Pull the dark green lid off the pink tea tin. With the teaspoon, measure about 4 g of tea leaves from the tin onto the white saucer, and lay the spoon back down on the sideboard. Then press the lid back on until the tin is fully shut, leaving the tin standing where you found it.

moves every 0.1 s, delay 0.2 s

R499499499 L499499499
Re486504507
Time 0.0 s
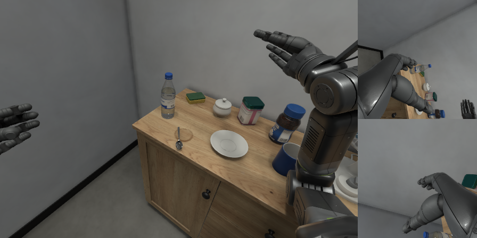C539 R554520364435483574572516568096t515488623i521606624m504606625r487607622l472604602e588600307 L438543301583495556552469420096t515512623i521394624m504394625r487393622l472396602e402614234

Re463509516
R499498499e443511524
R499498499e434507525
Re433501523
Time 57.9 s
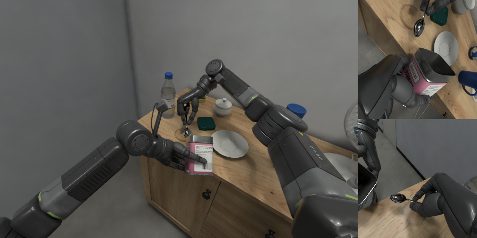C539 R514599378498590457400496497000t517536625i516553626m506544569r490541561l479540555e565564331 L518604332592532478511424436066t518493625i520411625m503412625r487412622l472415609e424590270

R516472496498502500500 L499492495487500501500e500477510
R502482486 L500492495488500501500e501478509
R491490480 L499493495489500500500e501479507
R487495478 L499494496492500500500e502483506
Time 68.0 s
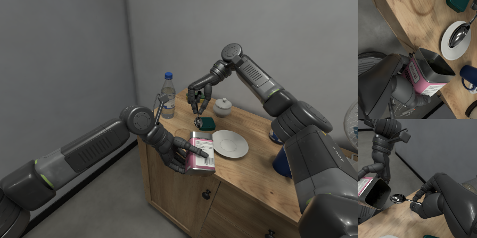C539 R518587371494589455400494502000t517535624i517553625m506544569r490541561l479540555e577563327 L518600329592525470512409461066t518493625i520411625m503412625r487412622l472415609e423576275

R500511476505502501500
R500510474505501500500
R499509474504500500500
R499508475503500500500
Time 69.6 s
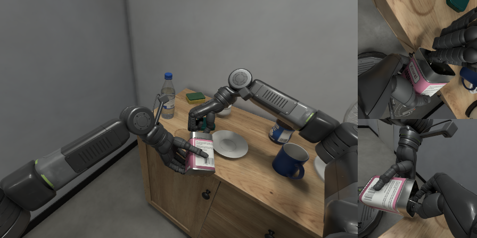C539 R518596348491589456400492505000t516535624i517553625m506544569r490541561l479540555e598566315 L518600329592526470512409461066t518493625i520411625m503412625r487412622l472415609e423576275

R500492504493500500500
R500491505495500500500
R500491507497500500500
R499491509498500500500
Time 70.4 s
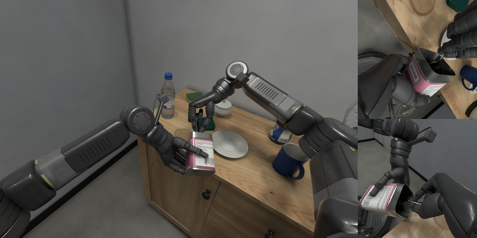C539 R518591354491583446400493505000t516535624i517553625m506544569r490541561l479540555e590567320 L518600329592526470512409461066t518493625i520411625m503412625r487412622l472415609e423576275

R500494520e482494512
R500495520
R500495519
R500495517
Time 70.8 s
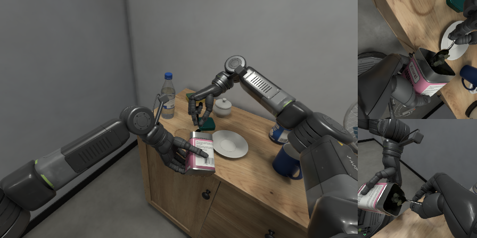C539 R518589361491583446400493505000t516535624i517553625m506544569r490541561l479540555e585566323 L518600329592526470512409461066t518493625i520411625m503412625r487412622l472415609e423576275

R499496513
R499497509
R500498504
R500498501
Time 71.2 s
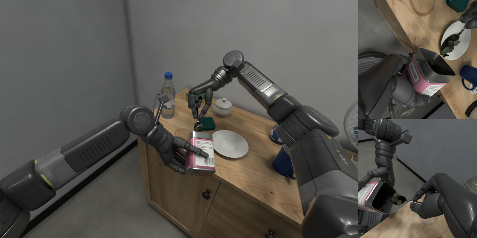C539 R518588368491583446400493505000t516535624i517553625m506544569r490541561l479540555e578564327 L518600329592526470512409461066t518493625i520411625m503412625r487412622l472415609e423576275

R500498499
hold
hold
hold
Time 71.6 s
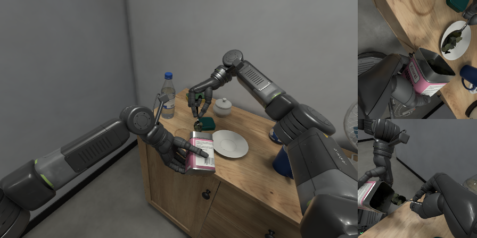C539 R518588369491584446400493505000t516535624i517553625m506544569r490541561l479540555e577564327 L518600329592526470512409461066t518493625i520411625m503412625r487412622l472415609e423576275

hold
hold
R501499499
R509501501501502500500
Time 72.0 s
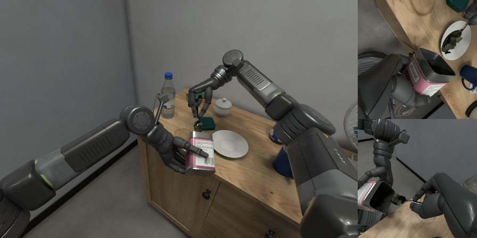C539 R518588369491584446400493505000t516535624i517553625m506544569r490541561l479540555e577564327 L518600329592526470512409461066t518493625i520411625m503412625r487412622l472415609e423576275

R519505504502504500500
R532510508503507500500
R541513510503510500500
R549515513504512500500
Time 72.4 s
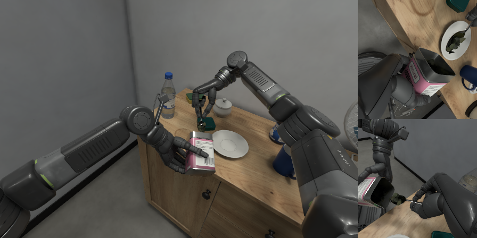C539 R525590371489585448401493510000t517535624i517553625m506544569r490541561l479540555e581564325 L518600329592526470512409461066t518493625i520411625m503412625r487412622l472415609e423576275

R553517513505512500500
R554518513505512500500e522499487
R551517512506512499500
R543513509508511498500
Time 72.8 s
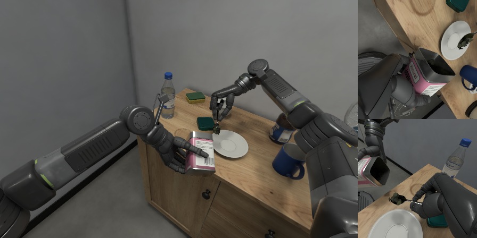C539 R544597377480587455404491525000t516535624i517553625m506544569r490541561l479540555e591565320 L518600329592526470513409461066t518493625i520411625m503412625r487412622l472415609e423576275

R533508505511509496500
R520503499513507494500
R509499495515504492500
R501496491517503491500
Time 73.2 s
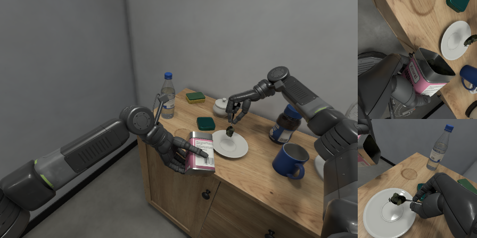C539 R557602380479592467407491535000t516535624i517553625m506544569r490541561l479540555e597565315 L517600329592526470512409461066t518493625i520411625m503412625r487412622l472415609e422576275

R497495490518502491500
R495495488518502491500
R494496488518502491500
R494496487518502491500
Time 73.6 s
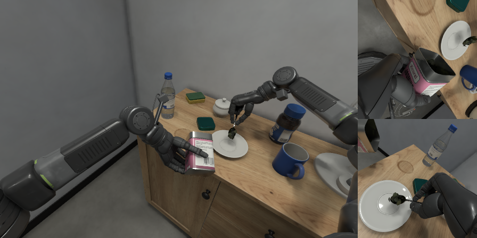C539 R558601378491599492407494538000t517535624i517553625m506544569r490541561l479540555e610559302 L517600329592526470512409461066t518493625i520411625m503412625r487412622l472415609e422576275

R494496487519501492500
R494496487519501492500
R495496486519501492500
R495496486518501492500
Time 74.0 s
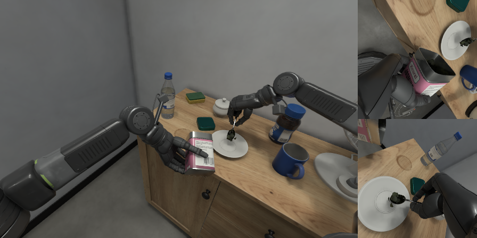C539 R556600375503598517408496538000t517535624i517553625m506544569r490541561l479540555e617553293 L517600329592526470512409461066t518493625i520411625m503412625r487412622l472415609e422576275

R495496486519500493500
R494497487518500494500
R495498488516499494500
R496498490513500495500
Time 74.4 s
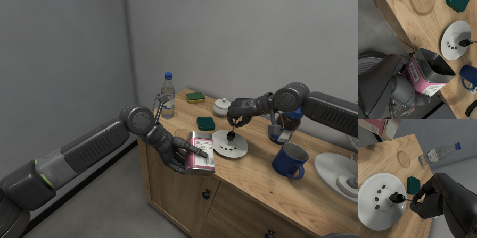C539 R555599371512592538408496538000t517535624i517553625m506544569r490541561l479540555e620549286 L517600329592525470512409461066t518493625i520411625m503412625r487412622l472415609e422576275

R497498493510500496500
R498498495
hold
hold
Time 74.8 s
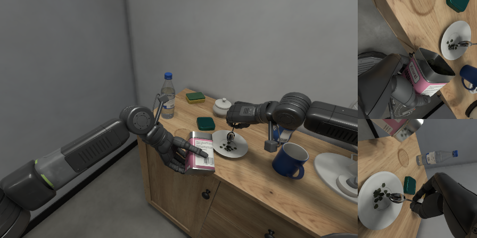C539 R554598369517583553407495537000t517535624i517553625m506544569r490541561l479540555e622545281 L517600329592526470512409461066t518493625i520411625m503412625r487412622l472415609e423576275

R499499499
hold
hold
hold
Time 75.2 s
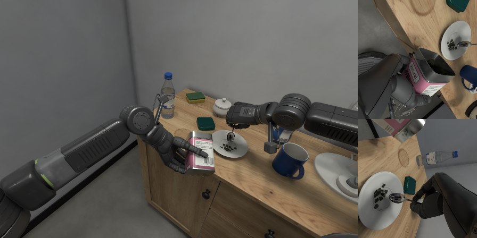C539 R554599369517583553407495537000t517535624i517553625m506544569r490541561l479540555e622545281 L517600329592526470512409461066t518493625i520411625m503412625r487412622l472415609e423576275

hold
hold
R497496500498499501500
R494494501494497502500
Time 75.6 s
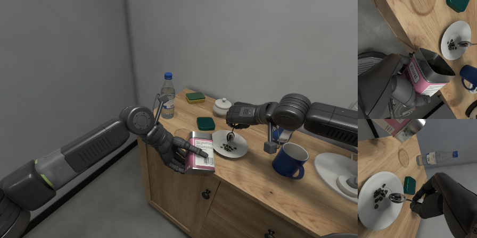C539 R554599369517583553407495537000t517535624i517553625m506544569r490541561l479540555e622545281 L517600329592526470512409461066t518493625i520411625m503412625r487412622l472415609e423576275

R490491503490496504500
R487489504487495505500
R484487505484494506500
R482487505482493506500
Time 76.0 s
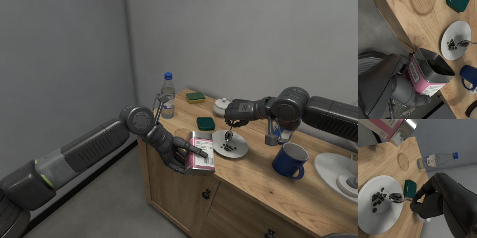C539 R551596370511589544406495533000t517535624i517553625m506544569r490541561l479540555e621548286 L517600329592526470513409461066t518493625i520411625m503412625r487412622l472415609e423576275

R481488505481493506500
R480489505481493505500
R479490505481493505500
R478490505481493505500
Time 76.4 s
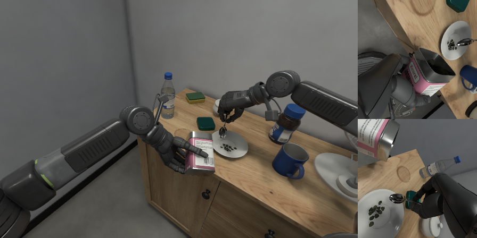C539 R544593371502597524404495527000t517535624i517553625m506544569r490541561l479540555e616554294 L517600329592526470513409461066t518493625i520411625m503412625r487412622l472415609e423576275

R478492504481493504500e468512536
R477492504481493503500e465509535
R476493503481493502500
R476495503481493502500
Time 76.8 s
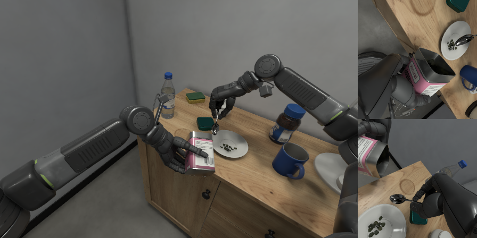C539 R535590372494600495402495518000t517535624i517553625m506544569r490541561l479540555e602562311 L517600329592526470513409461066t518493625i520411625m503412625r487412622l472415609e422576275

R476496502481493502500
R475496501481493502500
R476497501482494501500
R477497500483494501500
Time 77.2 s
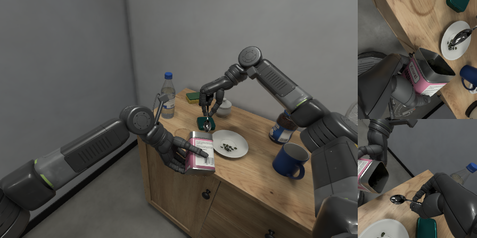C539 R526588373492595469401495509000t517535624i517553625m506544569r490541561l479540555e587564322 L518600329592526470513409461066t518493625i520411625m503412625r487412622l472415609e423576275

R482498499486495500500
R486498498490496500500
R492498498
hold
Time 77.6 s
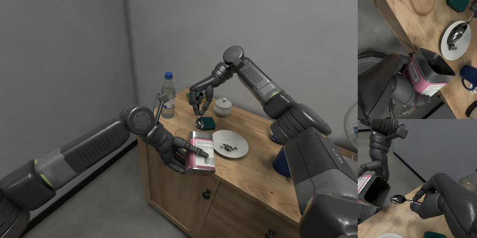C539 R519588372495587450400496503000t517535624i517553625m506544569r490541561l479540555e573564329 L518600329592526470512409461066t518493625i520411625m503412625r487412622l472415609e423576275

R500498498500500500500
hold
hold
R500500494501501501500
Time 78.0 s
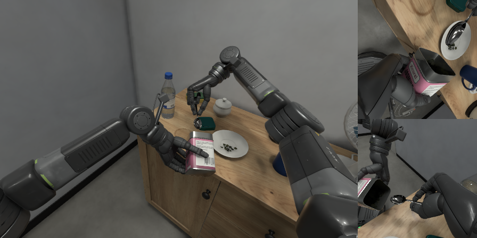C539 R518588372495586449400496503000t517535624i517553625m506544569r490541561l479540555e572564329 L518600329592526470513409461066t518493625i520411625m503412625r487412622l472415609e423576275

R500502488502501501500
R501504481504501502500
R501506476505501502500
R501508473505501501500
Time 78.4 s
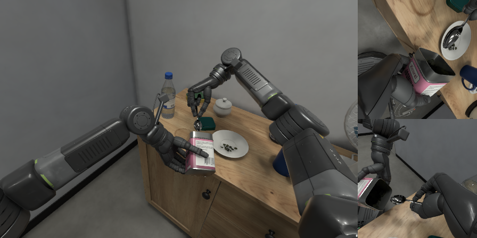C539 R518589369493587451400494503000t517535624i517553625m506544569r490541561l479540555e577566327 L518600329592526470512409461066t518493625i520411625m503412625r487412622l472415609e423576275

R500509473504501500500
R499509474503500500500
R499508476
R499507479
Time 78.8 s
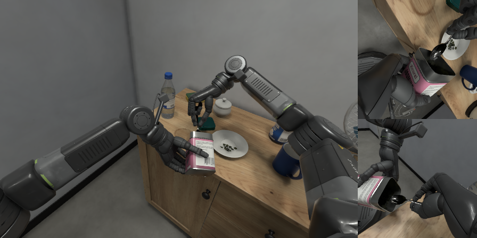C539 R518593359492590456400493504000t517535624i517553625m506544569r490541561l479540555e588569321 L518600329592526470512409461066t518493625i520411625m503412625r487412622l472415609e423576275

R499505483
R499502487498500500500
R500500490496500500500
R500497494493500501500e499498501
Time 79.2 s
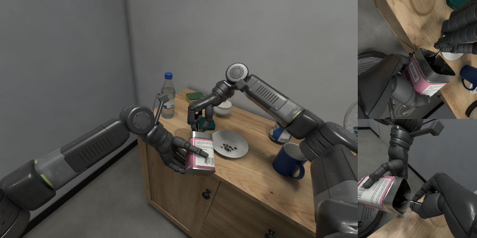C539 R518595353492590456400493504000t516536624i517553625m506544569r490541561l479540555e593570317 L518600329592526470512409461066t518493625i520411625m503412625r487412622l472415609e423576275

R500495498492500501500
R499493501491500500500
R499493502491500500500
R499492503492500500500
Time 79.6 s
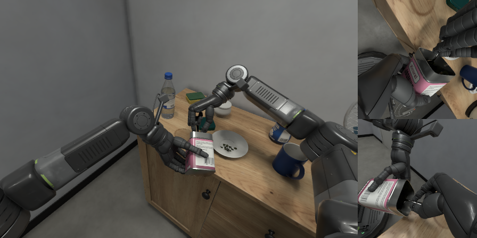C539 R518594352492585447400493505000t517536624i517553625m506544569r490541561l479540555e592569319 L518600329592526470512409461066t518493625i520411625m503412625r487412622l472415609e423576275

R500492505494500500500
R500491507496500500500
R500491509
R500491511499500500500
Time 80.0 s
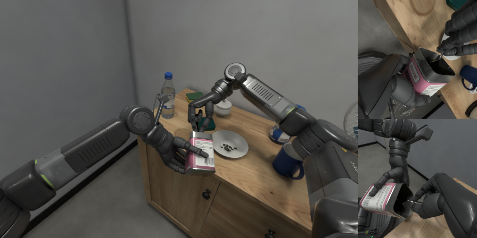C539 R518591354491579440400493505000t517536624i517553625m506544569r490541561l479540555e588570321 L518600329592526470512409461066t518493625i520411625m503412625r487412622l472415609e423576275

R499492514499500500500
R500494516
R500495519
R500496519
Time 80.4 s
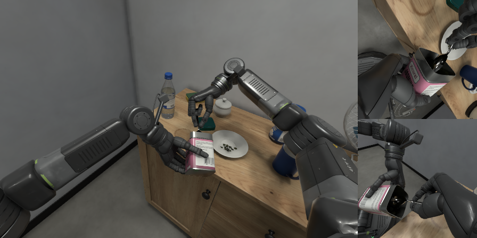C539 R518589360491578438400493505000t517536624i517553625m506544569r490541561l479540555e582569324 L518600329592526470513409461066t518493625i520411625m503412625r487412622l472415609e423576275

R499496518
R500497514
R500497510
R500497505
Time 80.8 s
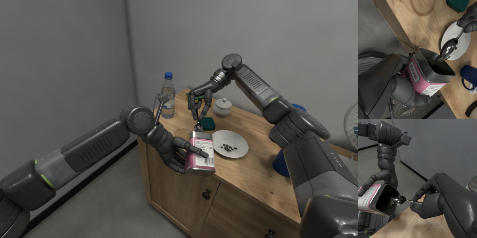C539 R518588367491578438400493505000t517536624i517553625m506544569r490541561l479540555e574567328 L518600329592526470512409461066t518493625i520411625m503412625r487412622l472415609e423576275

hold
hold
hold
hold
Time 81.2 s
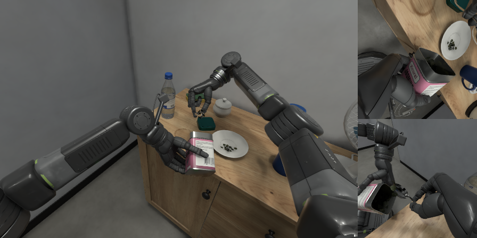C539 R518588369491578439400493505000t515535624i517553625m506544569r490541561l479540555e572566329 L518600329592526470512409461066t518493625i520411625m503412625r487412622l472415609e423576275

Rt499503500
Rt499503499i500497499m500500499
Rt499502501i500500501m500500506r500499506l500499505
Rt499503501
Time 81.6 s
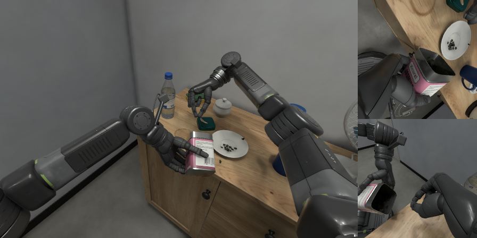C539 R518588369491578439400493505000t516538624i517550625m506544568r490541561l479540555e572566329 L518600329592526470512409461066t518493625i520411625m503412625r487412622l472415609e423576275

Rt500504500
Rt500503499i500497499l500500501
Rt500507498i501492498m500500499r500500499l500500499
Rt500505498i501494498m500500497r500500497l500500497
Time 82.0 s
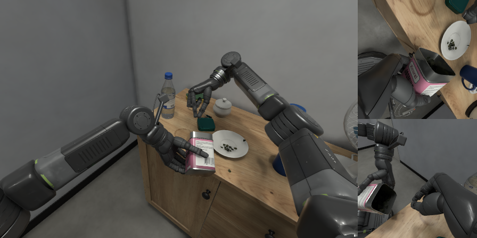C539 R518588369491578439400493505000t515539625i517552626m506544574r490540566l479539560e572566329 L518600329592526470512409461066t518493625i520411625m503412625r487412622l472415609e423576275

hold
Rt500504499i500499500m500500497r500500497l501500498
Rm500500499r499500499
Rt500505499i500499500m500500501r499500501l500500501
Rt501506498i501497499m500500501r500500501l500500501
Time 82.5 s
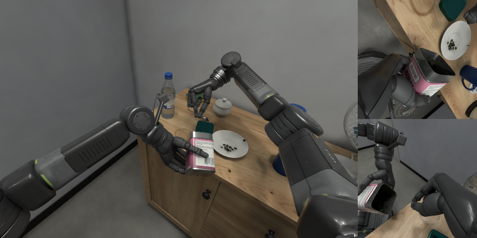C539 R518588369491578439400493505000t515538625i517550625m506544571r491540563l479539557e572566329 L518600329592526470512409461066t518493625i520411625m503412625r487412622l472415609e423576275

Rt501506498i501496499m500500499r500501499l500500499
Rm500500498r500501498
Rm500500498r500501498l500501498
Rm500500498
Rr500500499
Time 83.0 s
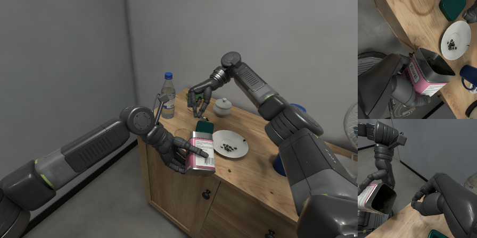C539 R518588369491578439400493505000t515540624i517551626m506544569r490541562l478540556e572566329 L518600329592526470512409461066t518493625i520411625m503412625r487412622l472415609e423576275

hold
Rr500500499
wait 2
Rt500504498i500496498
hold
Ri501497499
hold
Rl501500499
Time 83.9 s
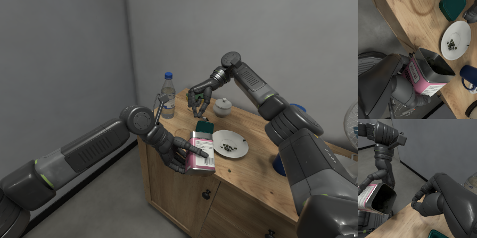C539 R518588369491578439400493505000t515540624i517552626m506544568r490541561l478540555e572566329 L518600329592526470512409461066t518493625i520411625m503412625r487412622l472415609e423576275

hold
hold
hold
hold
hold
hold
hold
hold
hold
hold
hold
hold
hold
Rt500503499
hold
hold
hold
hold
hold
hold
hold
Ri500497499
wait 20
R501500502500505499500t500503499i500498499 L496499499503500500500
R502502505501510499500t500497500i500504501m500500502r500500502l500500502 L493499499506500500500e491495498
R504505510502517499500t500489500i499513501m500500504r500499504l501498503 L488499500510500500500e483492496
R505507513503522499500t500485500i498517500m500500505r500499505 L485498500513501500500e480494494
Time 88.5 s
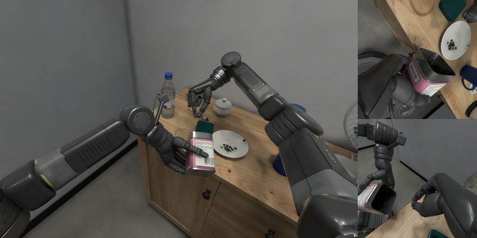C539 R518588370490578439401494509000t515540624i517552626m506544569r490541561l479540555e574566328 L517600329592526471513410459066t518493625i520411625m503412625r487412622l472415609e421576274

R506508515503527499500m500500504r500499503l500499503 L481499500515501500500e478500491
R506508517503529499500t500494500r500500502 L479499500516501499500
R506508517503530498500i499502500 L479499501517500499500
R505508517503530498500 L479499501518500499500
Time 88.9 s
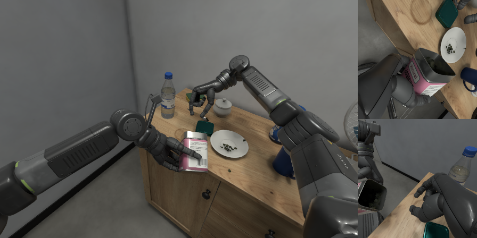C539 R520591375473581447408495538015t515526624i515568626m506543574r490540565l479538559e585568323 L511600330592531475512418444066t518493625i520411625m503412625r487412622l472415609e412575271

R505508517503530498500t500501500e527496483 L479499501518500500500
R505509517502530498500e524494484 L479499501517500500500
R505509517502531497500 L479499501517501499500
R504509517502531497500 L479499501517501499500
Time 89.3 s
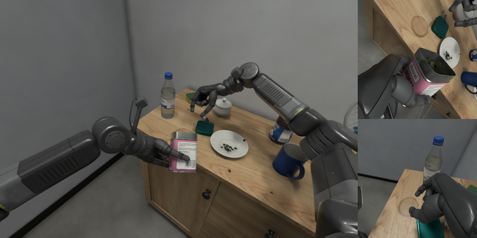C539 R521595383458583464430495571016t515526624i515569626m506543574r490540566l479539559e596567316 L503601331592535482511434426066t518493625i520411625m503412625r487412622l472415609e404577265

R504509517501530497500 L479499501518501499500e485516481
R504509517501530497500 L479499501518500499500
R504508517501530497500t500501501 L479499501517500499500
R503508517501530497500 L479500502517500499500
